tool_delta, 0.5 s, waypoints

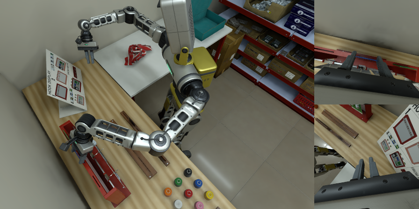R -407 822 840, 1 87 -50, -100 0 -2, 15. L -348 816 249, -38 86 -33, -65 0 76, 59. Base. Camera 1147, 1 84 54, 100 -1 0

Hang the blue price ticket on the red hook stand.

R500500500500500500500 L502500503500499500495
